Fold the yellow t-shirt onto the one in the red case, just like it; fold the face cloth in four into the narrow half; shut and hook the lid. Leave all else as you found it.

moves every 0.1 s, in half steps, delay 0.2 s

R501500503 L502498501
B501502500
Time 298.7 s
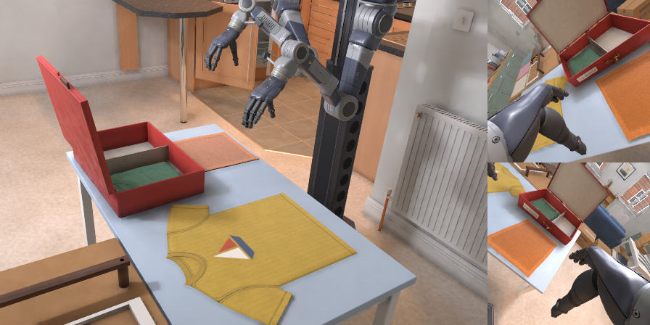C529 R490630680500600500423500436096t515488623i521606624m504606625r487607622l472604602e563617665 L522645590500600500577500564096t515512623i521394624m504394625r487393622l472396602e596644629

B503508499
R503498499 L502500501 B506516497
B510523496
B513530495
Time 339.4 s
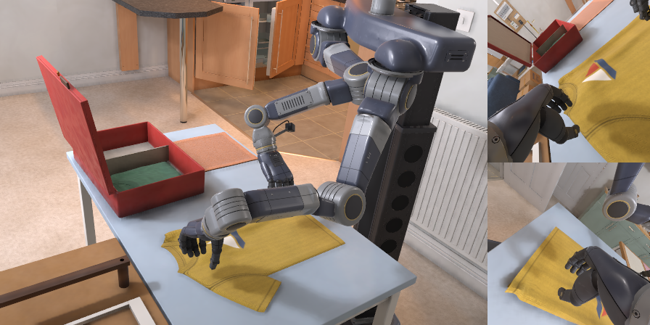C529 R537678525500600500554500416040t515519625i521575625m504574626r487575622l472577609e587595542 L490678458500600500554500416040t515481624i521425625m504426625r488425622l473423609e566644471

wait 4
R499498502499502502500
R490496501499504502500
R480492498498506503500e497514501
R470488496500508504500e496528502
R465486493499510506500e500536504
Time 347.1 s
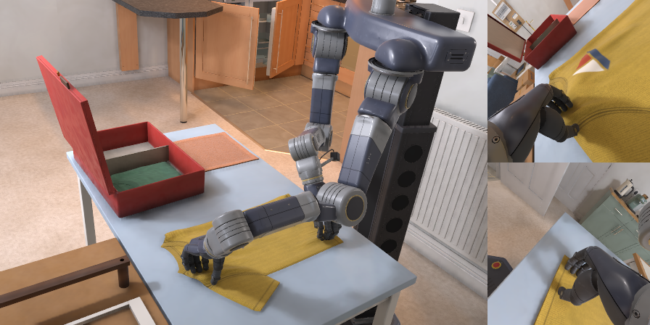C529 R568691508500600500553500415033t515522625i521571625m504570625r487570622l472572609e573662598 L492691459499600500553501415032t515477625i521430626m504430625r488430622l472428609e567646473

R497506510t500505500i500495500m500496500r500495500l500495500 L500506504t500495500i500508499m500505500r500505500l500505500
R497506510t500505500i500495500m500496500r500495500l500495500 L500508504t500494500i500507500m500505500r500505500l500505500
R497506510t500505500i500495500m500496500r500495500l500495500 L499506506i500505500m500505500r500505500l500505500
R498506508t500505500i500495500m500496500r500495500l500495500 L499508509t500494500i500506500m500505500r500505500l500505500
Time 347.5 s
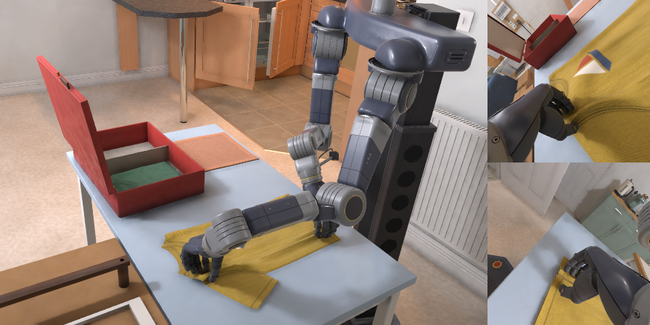C529 R568691509500600500553500415022t515527625i521565625m504565625r487564622l472566609e573662598 L491691459499600500553500415020t515472625i521438626m504437625r488436622l472434609e567646473

R498506508t500505500i500495500m500496500r500495500l500495500 L500508507t500494500i500506500m500505500r500506500l500505500
R497504510t500505500i500495500m500496500r500494500l500495500 L500508507t500494500i500506500m500505500r500506500l500505500
R497506510t500506500i500495500m500496500r500494500l501495500 L500508507t500493499i500507499m500505500r500506500l500505500
R498506508t500505500i500494500m500496500r500494500l501495500 L500508507t500493499i500507499m500505500r500506500l501505500
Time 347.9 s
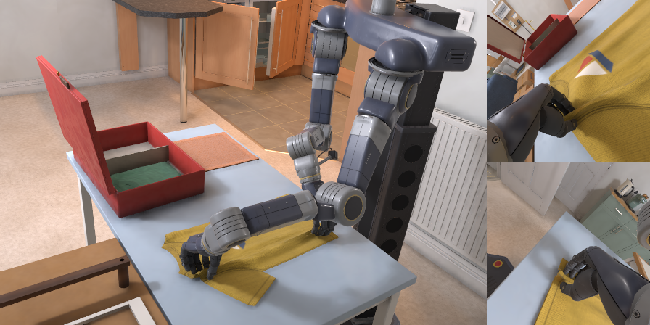C529 R567691510500600500553500415012t515533625i521559626m504560625r487557622l472559609e573662599 L490691461499600500553500415007t515466625i521445626m504443625r488443622l472440609e567646474

R498504508t500506500i500494500m500496501r500494500l500495500 L499508506t500493499i500506499m500505500r500506500l501506500
R495506509t500506500i500494500m500496501r500494499l500495500 L499508506t500496500i500505499m500505500r500506500l500506500
R495506509t501507499i500493499m500495500r500494499l500495500 L500508507t500498499i500505499m500505500r500506500l500505500
Rt500509499i500492498m500494499l500495500 L500508507m500506500l500505500
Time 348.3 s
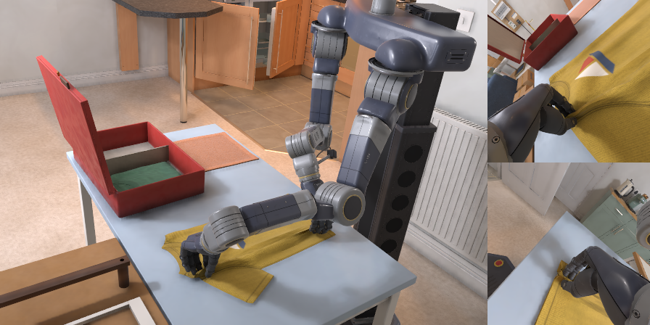C529 R567690511500600500553500416004t515536625i521555626m504556626r487551622l472554609e573662600 L490691461499600500553500415002t515465626i522449626m504447626r487449622l472446609e566646474

Rt500506499i500497499m500494499 Lt500491498i499503499m500501499
Rt500505499m500494500 Lt501476492i498508496m500503497
Rt501507498i499496499m500495499 Lt503464485i498515493m501506495
R500508504t502521493i499488496m501495497 L503508502501500498500t505460480i498520490m501509494
